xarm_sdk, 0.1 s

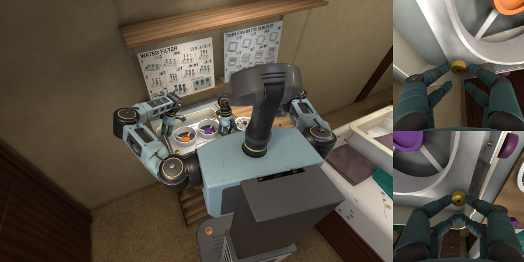R 409 -65 71, -22 -8 -97, 34 -94 0, 16, tips 19 -16 130, 19 17 131, -19 5 127, -19 -4 127. L 533 271 72, 4 34 -94, -99 13 0, 31, tips 19 24 131, 19 -23 131, -19 -19 130, -19 20 130. Base. Camera -240 205 828, 69 -10 -72, -20 -98 -6
right.set_servo_cartesian([409.1, -64.9, 71.0, -179.9, 13.7, 19.6])
right.set_gripper_position(124)
right.move_thumb(18.5, -15.6, 130.4)
right.move_index(18.6, 16.9, 130.5)
right.move_middle(-18.6, 5.3, 127.1)
right.move_ring(-18.6, -4.1, 127.1)
left.set_servo_cartesian([533.1, 271.3, 72.2, 179.8, 20.1, -97.7])
left.set_gripper_position(238)
left.move_thumb(19.0, 24.2, 131.0)
left.move_index(18.6, -23.3, 130.9)
left.move_middle(-18.6, -19.3, 130.4)
left.move_ring(-18.6, 19.6, 130.3)
base.move(0.0, 0.0, 0.0)

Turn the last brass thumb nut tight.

right.set_servo_cartesian([409.2, -65.7, 71.5, -179.9, 13.6, 19.1])
right.set_gripper_position(11)
right.move_thumb(19.5, 15.4, 111.4)
right.move_index(10.6, -24.1, 102.5)
right.move_middle(-18.6, -24.5, 104.3)
right.move_ring(-18.6, 25.8, 103.4)
left.set_servo_cartesian([529.9, 271.5, 72.2, 179.7, 19.6, -88.9])
left.set_gripper_position(229)
left.move_thumb(18.7, 23.0, 131.1)
left.move_index(18.6, -23.9, 130.8)
left.move_middle(-18.6, -22.2, 131.1)
left.move_ring(-18.6, 22.0, 131.0)
